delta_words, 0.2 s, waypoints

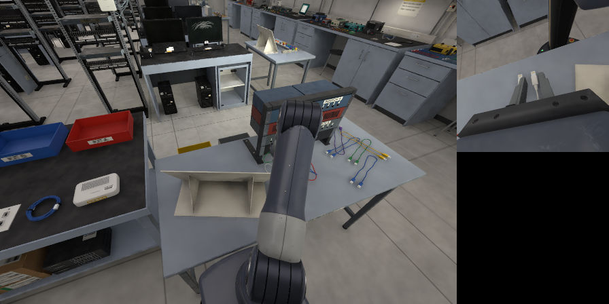R 271 697 403, 22 71 -67, -95 0 -31, 26. Base. Head -20 45. Camera 753, 0 71 71, 100 0 0

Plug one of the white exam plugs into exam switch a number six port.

R right 2 down 20 near 3 cw 1
